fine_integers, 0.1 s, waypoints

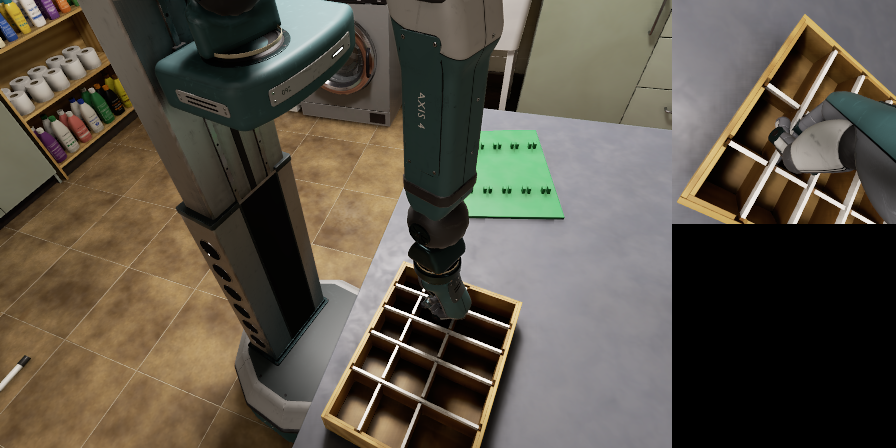R 407 -67 42, -54 2 -84, 84 -5 -54, 0, tips 38 73 99, 20 51 123, 5 40 64. Base. Camera 557 -426 671, -45 51 -73, 82 56 -11
40738,-6681,4164,-19440,-18471,5563,0,3776,7302,9871,2040,5079,12305,535,4021,6379,0,0,0

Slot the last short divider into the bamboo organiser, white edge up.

40610,-6637,3705,-19408,-18299,5628,0,3668,6589,10506,2243,5251,12355,537,4023,6370,-6,0,6
